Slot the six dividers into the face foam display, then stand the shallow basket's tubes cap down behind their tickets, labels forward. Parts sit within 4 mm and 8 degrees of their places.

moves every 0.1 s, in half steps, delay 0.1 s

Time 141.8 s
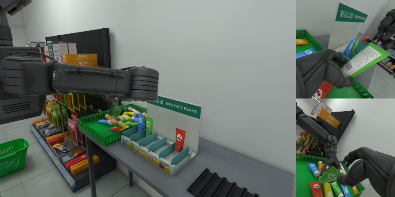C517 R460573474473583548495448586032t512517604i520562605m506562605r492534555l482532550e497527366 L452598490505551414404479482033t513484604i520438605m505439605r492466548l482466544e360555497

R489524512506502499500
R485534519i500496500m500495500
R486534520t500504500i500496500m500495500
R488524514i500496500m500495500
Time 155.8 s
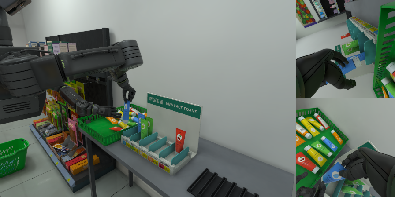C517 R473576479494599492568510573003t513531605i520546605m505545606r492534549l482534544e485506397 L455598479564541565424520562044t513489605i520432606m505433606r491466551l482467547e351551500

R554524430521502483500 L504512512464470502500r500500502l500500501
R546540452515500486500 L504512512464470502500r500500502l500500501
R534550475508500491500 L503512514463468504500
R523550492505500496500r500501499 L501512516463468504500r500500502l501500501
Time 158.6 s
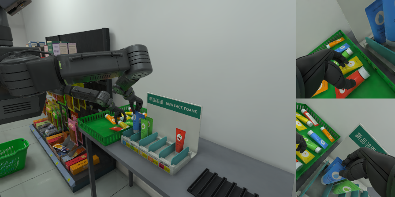C517 R484587471503600503569496573003t513531605i520546605m505545606r492536547l482535543e491512388 L457615495510599490431500428044t513489605i520432606m505433606r492466555l482467550e361559494

R498500499500496500500 L497510498
R499504502500494500500t500515495m500490495r500501499 L497524498502500501500
R499512502500490500500 L497538498
R499520502500490500500 L498546496
R497528501 L498548499
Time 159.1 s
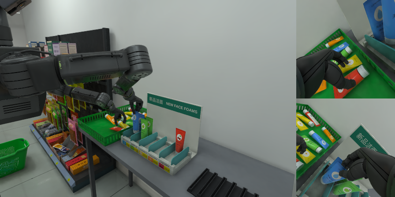C517 R484588471503600503566496575003t513530605i520546605m507545606r492536547l482535543e492512388 L456619495510599490431500428044t513489605i520432606m505433606r492466555l482467550e362560493

R498532499501496498500 L498546499
R498532499 L498540499e512510489
R498526499 L498532499
R498518499500500500500 L498520499
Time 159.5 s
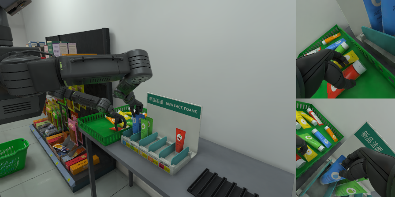C517 R484594471503600504564495577003t513530605i520546605m508545606r492536547l482535543e492516388 L456627495509599491431500428044t513489605i520432606m505433606r492466555l482467550e363563491

R497512498i499496498
hold
R499502497
hold
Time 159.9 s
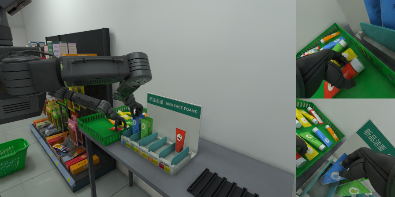C517 R483596471503600504564495577003t513530605i520546605m508545605r492536547l482535543e491518389 L456630495509599491431500428044t513489605i520432606m506433606r492466555l482467550e363564490

hold
R499498497
R499494497
R499490497500502500500t501516494i499497499m497490494
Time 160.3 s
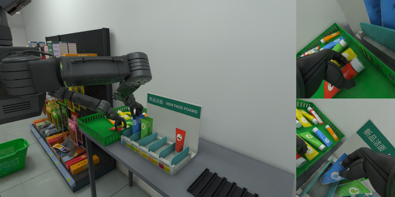C517 R484596471503600504564495577003t513530605i520546604m508545606r492536547l482535543e491518389 L456630495510599491431500428044t513489605i520432606m506433606r492466555l482467550e363564490

R502486497500504500500 Lm500500499
R502486497
R502488497500504500500
R501492496501504498500
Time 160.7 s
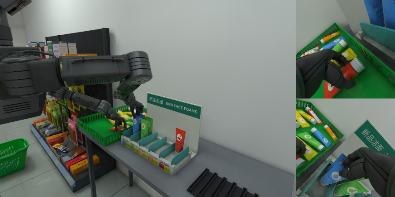C517 R484594471503600503565496576003t513531605i520546605m507545605r492536547l482535543e492517388 L456630495509599491431500428044t513489605i520432606m505433605r492466555l482467550e363564490

R499496497 Lm500500501
hold
hold
hold
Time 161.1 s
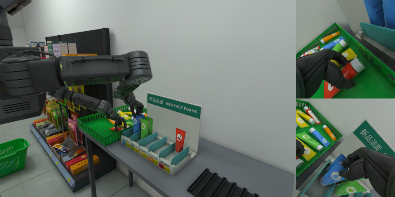C517 R485594471503600504566495575003t513531605i520546605m507545605r492536547l482535543e492517388 L456630495509599491431500428044t513489605i520432606m506433606r492466555l482467550e363564490

R496502502500494500500
R494506505500490500500
R495512504500490500500
R496514502e496504509
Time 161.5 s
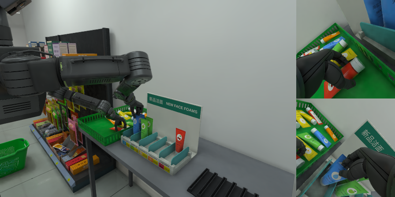C517 R484595472503600504564495577003t514531605i520546605m507545605r492536547l482535543e492517388 L456630495509599491431500428044t513489605i520432606m506433606r492466555l482467550e363564490

R498510499m497489493
R498504499
hold
Rm502493497
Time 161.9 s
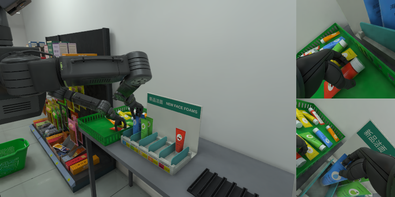C517 R484596472503600504562495578002t514531605i520547605m502543604r492536547l482535543e491517389 L456630495510599491431500428044t513489605i520432606m506433606r492466555l482467550e363564490

hold
hold
Rt499508498i500497499m500496498 L498500499t500495500i500505500m500506500
R497502498t499500500i500499500m498499499
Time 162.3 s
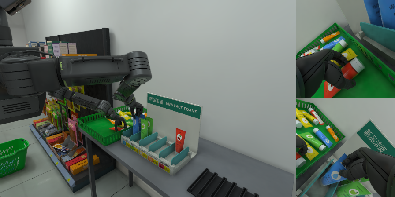C517 R484596472503600504562495578002t515531605i520547605m504544605r492536547l482535543e491517389 L456630495509599491431500428044t513489605i520433606m505433606r492466555l482467550e363564490

R496502495t499499500i500501500m498500499 Lt500495500i500505500m500506500
Rt500499500i500502500m499501500 L498500499t500501500i500506500m500501500
R496500495t500499500i500503500m499502500 Li500506500
R495498494t500498500i500503500m499503500 Lt500498500i500501500m500502499
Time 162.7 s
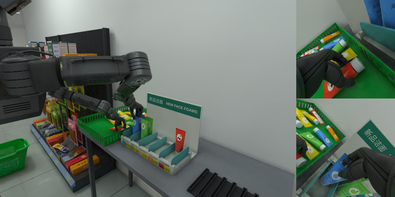C517 R484596472503600504562495578006t514528605i520549605m502545604r492536547l482535543e491517389 L456630495509599491431500428037t513487605i520439606m506437606r492466555l482467550e363564490

Rt500497499i500503500m499503500 Lt501488498i499503499m500506498r500500499l501500499
Ri500501500 Lt501479496i499506498m499509497r500500497l501500498
Rt499499500m501503501r500499504l500500501 Lt502476494i499510497m499511496
Rt499500500m502503501r500499503l500498505 Lt501478495l501500498
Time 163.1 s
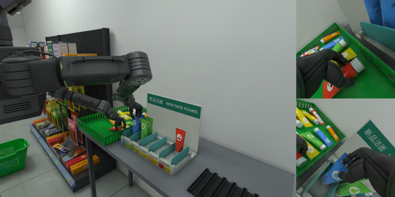C517 R483596471503600504562495578012t514526605i520552605m501548604r492536547l482535543e491517388 L456630495509599491431500428034t513485604i520439605m505438605r492466553l482467549e363564490

R498500499m503503501r500498505 Li499511498m500512497r500500498l501500498
Rr500499504 Lr500500498
R497492498t500495500i500505500m502506500r500499504 L498490499r500500498l500500498
R495480497t500491500i500510500m501510500r500499502l501500501 L498472499
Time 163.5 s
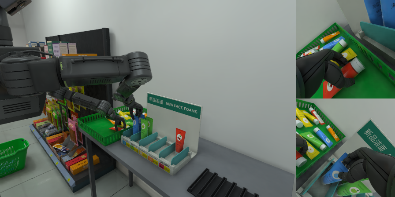C517 R483596471503600504562495578013t513526605i520552605m504551605r492534553l482533548e491517388 L456630495509599491431500428033t513485605i520440605m505439606r492466551l483467546e363564490

R493458495r500500502l501500502 L498446499t502477494r500500498l500500498
R489438495499502502500 L498420499
R482426505494506508500m500502500 L499400497502502501500
R474426521489514516500e482452526 L499392494506506502500t501478495r500499498l500499499e498454528
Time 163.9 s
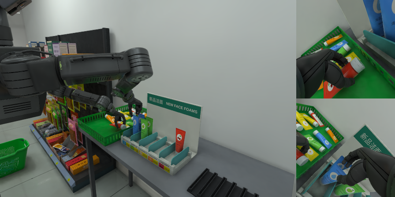C517 R482589471502600504563496578031t513518605i520561605m505561605r492534555l482533550e492514387 L456620495510599491431500427033t513485604i520440606m505439606r492466549l482467544e362561492

R468432536484520523500 L500404493514512500500e500458524
R464438545482522526500 L501434488523522499500e500468517
R462442547481522528500 L500462486530528499500
R462444547481524528500 L501482484533532498500
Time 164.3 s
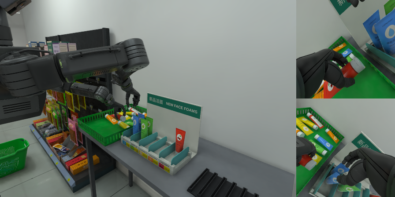C517 R476576478487599493572514568032t513517605i520562605m505561605r492534555l482533550e487506395 L457605494509600502424508436033t513485605i520440606m505439606r492466548l482466544e361554497

R466450542482522526500 L501488481533534498500
R470460533485518521500 L501492481533534498500
R480472522491512516500 L501492481534532500500
L501494481534532500500
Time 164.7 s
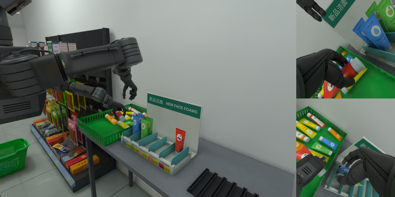C517 R471569484474596487576529558032t513517605i520562605m505561605r492534555l482533550e482505402 L457604492512598517414519453033t513485605i520440606m505439606r492466548l482466544e360553497

L503494482534532500500
R499498497 L501494481534534497500
L500492483534534497500
L500494483533532498500
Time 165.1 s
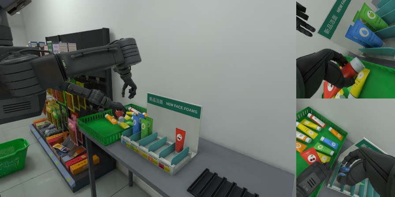C517 R470568485471595486576532557032t513517605i520562605m505561605r492534555l482533550e481505403 L458603490517592534407527475033t513485605i520440606m505439606r492466548l482466544e359553498

L500494483534532500500e498490506
L501494484534532500500e498488506
L501494484536534498500e497490505
L500494483533534498500e495492504
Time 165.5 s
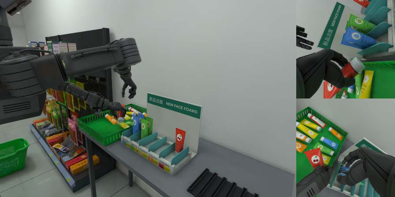C517 R470568485471595486576531557032t513517605i520562605m505561605r492534555l482533550e481505403 L458601488526583548405530500033t513485605i520440606m505439606r492466548l482466544e358552498

L499494484533532498500e494492505
L499494484533532498500
L499494484536532498500t502478495m499512496r500499499l500499499
L500494486536534498500
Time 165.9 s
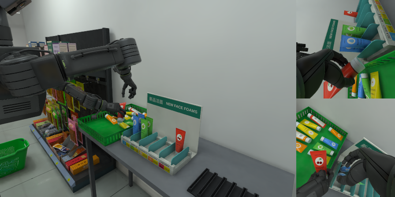C517 R470568485471595486576531557032t513517605i520562605m505561605r492534555l482533550e481505403 L459600486538572558407528525033t513485605i520440606m505439606r492465548l482466543e357550499

L499494484536534498500
L499494487533532498500
L497496486533532498500
L499494487533532498500
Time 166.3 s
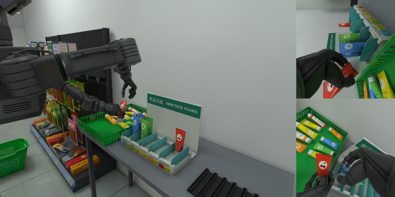C517 R470568485471595486576531557032t513517605i520562605m505561605r492534555l482533550e481505403 L459599484550559563415522548033t513485605i520440606m505439606r492465547l482465543e356549500

L500494486536532498500
L499494487536532498500e501484506
L499496487534532500500
L499496487534534500500
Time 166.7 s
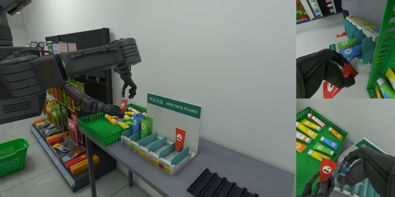C517 R470568485471595486576531557032t513517605i520562605m505561605r492534555l482533550e481505403 L460598482563545563426510567033t513485605i520440606m505439606r492465547l482465543e355548501

L501496488532532500500
L500494490527526499500
L500496493520518499500
hold
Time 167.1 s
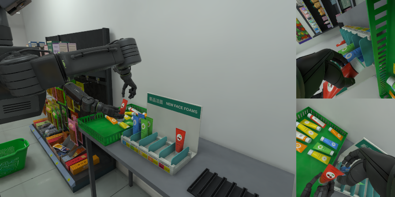C517 R470568485471595486576531557032t513517605i520562605m505561605r492534555l482533550e481505403 L460597480575533558440496580033t513485605i520440606m505439606r492465547l482465543e354545502

L499498497
L499498497501502498500
hold
hold
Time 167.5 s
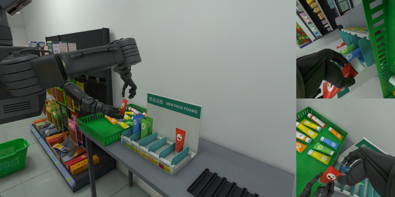C517 R470568485471595486576531557032t513517605i520562605m505561605r492534555l482533550e481505403 L460597480576532557442494581033t513485605i520440606m505439606r492465547l482465543e354545502

hold
R491512499498500496500t500504500i500497500m500497500
R484526499497498493500t500506500i500495500m500495500
R481538496i500495500m500495500
R482540495t499505500i500495500m500495500 L498498499
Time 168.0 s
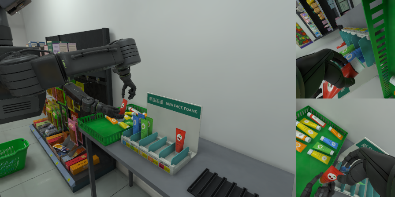C517 R469570485473595486577531557026t513520605i520559605m505559605r492534555l482533550e480506405 L460597480576531557442495581033t513485605i520440606m505439606r492465547l482465543e354545502

R490528493t499504500i500495500m500495500
R495514494t500504500i500495500m500495500
Rt500505500i500495500m500495500
Rt500505500i500495500m500495500
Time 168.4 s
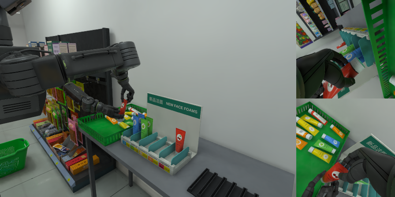C517 R467576484474595485576530557015t512526605i520553605m505553605r492534555l482533550e480508405 L460597480576532557442495581033t513485605i520440606m505439606r492465547l482465543e354545502

Rt500505500i500495500m500495500
Rt500505500i500494500m500495500
Rt500501500i500494500m500499500 Lt500478494m500512496r499499500
Rt500505498i499498499m500498499
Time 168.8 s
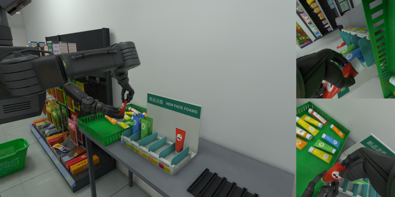C517 R467576484474595485576530557006t513530605i520548606m505548606r492534555l482533550e480508405 L460597480576532557442495581033t513485605i520440606m505439606r492465547l482465543e354545502

Rt501511496i498497498m500496497r500500499l500500499
Rt502517494i498495497m500494497r500500497l500500498
Ri499493497m500493497 Lt500489498i499505499m500506498
Ri499493497l501500498 L498498496t501500500i500500501m500501500
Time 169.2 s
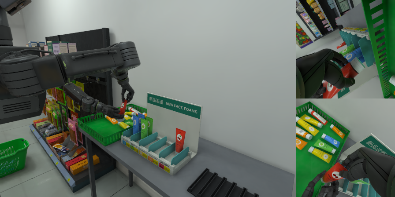C517 R467576484474595485577530557004t512531605i520547605m505547605r492534554l482533549e480508405 L460597480576531557442495581033t513485604i520440606m505439606r491464547l482465543e354545502

Rr500500498l501500498 Lt500501500i500499500m500499500
Rr500500498 L496496495t500501500i500498500m500498500
Rr500500498l500500498 L490494490t500501500i500498499m500498500
L477488481t500502500i500497500m500497500
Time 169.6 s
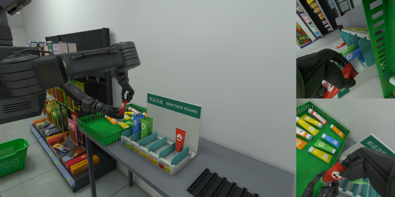C517 R467576484474595485577530557003t513531605i520547605m506547605r492534551l483533546e480508405 L460597480576532557442495581038t513488604i520438606m505437606r491464547l482465543e353545502

R502498494r499500498l500500498 L463486479497496501500t500504500i500494500m500496500r500502502l500500502
R507498486501500498500 L450486487490486500500t499502500i500495500r500502503l500501503
R519498469502498497500 L451494505482476502500t499500500i500497500r500502506l501502505
R533498450503496495500r500501498l500501499e529486455 L462504527477470501500l500501503e470502501
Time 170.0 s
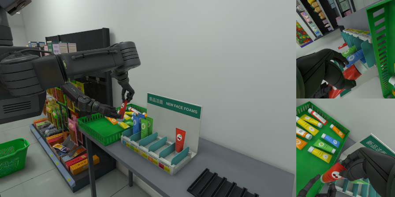C517 R467576484474595485577530557003t513531605i520547605m506547606r492534549l482533544e481508405 L455595477575533558440496580045t513490604i520433606m505433606r491466549l482466544e350544503

R550498428506496492500e541484434 L474510541473466501500l500500503
R566498409507494490500e550480408 L480512550473464501500t500499500r500500502l500500502
R576498397507494490500e551488394 L483514552472462502500
R578498391508492489500e547488384 L482514553472462502500r500500502
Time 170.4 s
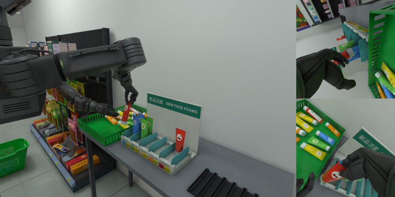C517 R477576471480597488576523560003t513531605i520547605m506547606r492535547l482534543e490505389 L448597485561544566424509564044t512489604i520432606m505433606r491466554l482467549e344545502

R578498388508494489500 L481512552471464499500l501500501
R578498388508494489500 L480512554471464499500
R576498390507494490500 L480514554473464501500
R578496391506492487500e515512374 L481514555473462501500
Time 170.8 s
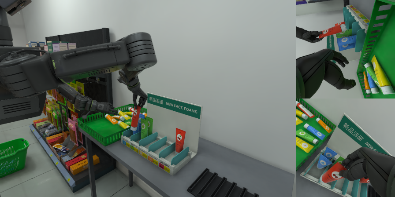C517 R491576453487599493575515564003t513531605i520547605m506547606r492535547l482534543e496505367 L444600495545557569412518544044t513489604i520432606m505433606r491466555l482467550e341546502

R578498391506492487500e505514370 L481514555473462501500
R578498391506492487500e496516373 L481514555472462502500
R576498390508492489500e486532369 L481512555470464501500
R576498390508494489500e478542368 L480512557470464501500
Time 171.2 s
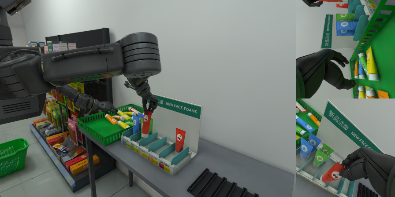C517 R504575436493600497573507568003t513531605i520547605m506547606r492535547l482534543e497507349 L441603503531567567405522522044t513489604i520432606m505433606r491466555l482467550e340546502

R578502398508494489500 L480512557471462499500
R579510414505494489500 L480512557473462501500
R579522443504496491500 L480514557473464501500
R576536478503496492500 L479514558472464502500
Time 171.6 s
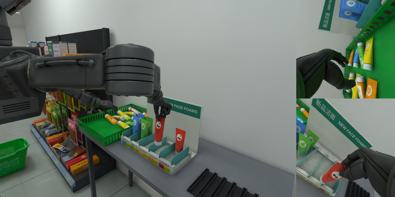C517 R518576419500600501570499571003t513531605i520547605m506547606r492535547l482534543e493513329 L438605513517579559403524497044t513489604i520432606m505433606r491466555l482467550e340545502

R568544508 L478516560472464502500
R554546530 L479516561470462501500
R541540536501500498500 L478514560471462499500e511488505
R525528530 L479514558473462501500
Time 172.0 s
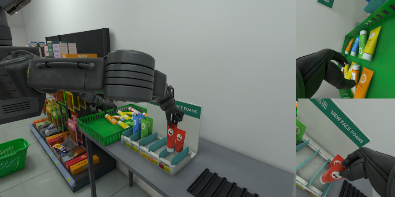C517 R530583418502600503569496572003t513531605i520547605m506547606r492535547l482534543e494516331 L434609523504588547406520472044t513489604i520432606m505433606r491466555l482467550e340544502

R513516519e511498537 L477512557473464501500
L477514557472464502500
R501500503i499494498m499492496r500501499l500501499 L479512558471464499500
L479514558471464499500
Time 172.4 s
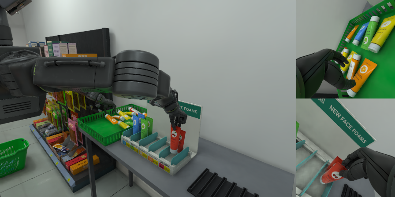C517 R534587422503600503569496572003t513531605i520547605m506547606r492535547l482534543e496516337 L430612534494596529416511446044t513489604i520432606m505433606r491466555l482467550e343542503

L480512554473466501500
L481512548477470501500
L486508534484478501500
hold
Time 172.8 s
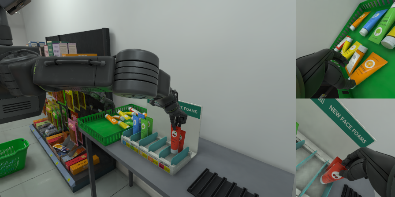C517 R535587422503600503569496572003t513531605i521547605m506547605r492536547l482535542e496516337 L427614542490599513427502431044t513489604i520432606m505433606r491466555l482467550e346542503

hold
L497498501
hold
hold
hold
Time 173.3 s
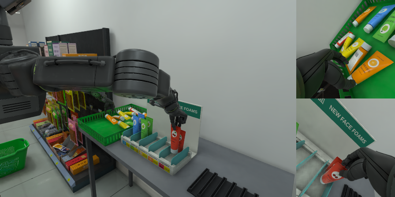C517 R534587422503600503569496572003t513531605i521547605m506547605r492536547l482535542e496516337 L426615544489599509431500427044t513489604i520432606m505433606r491466555l482467550e347542503

R500504500 L497510501
R502508501 L498524503
R503518502 L498540503499500502500
R503524502 L499548504
R502530501 L499550502
